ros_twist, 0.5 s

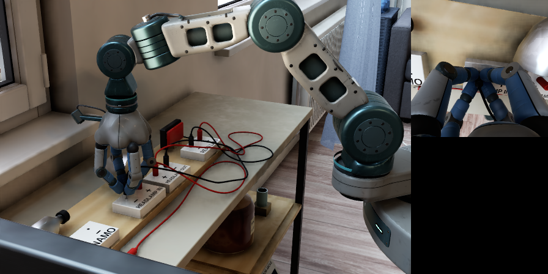R 674 38 73, 0 0 -100, -88 -48 0, 10, tips 0 -15 156, 14 0 156, 0 14 156, -15 0 157. Base. Camera 517 1042 576, 0 -93 -37, -100 0 0

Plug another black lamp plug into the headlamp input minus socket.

twist: {linear: {x: 0.003, y: -0.003, z: -0.021}, angular: {x: 0.00, y: 0.00, z: 0.00}}
gripper: {position: 0.000}
thumb: {thumb_x: 0.000, thumb_y: 0.018, thumb_z: -0.009}
index: {index_x: -0.026, index_y: 0.000, index_z: -0.015}
middle: {middle_x: 0.000, middle_y: -0.026, middle_z: -0.016}
ring: {ring_x: 0.025, ring_y: 0.000, ring_z: -0.014}
cmd_vel: {linear: {x: 0.000, y: 0.000}, angular: {z: 0.000}}
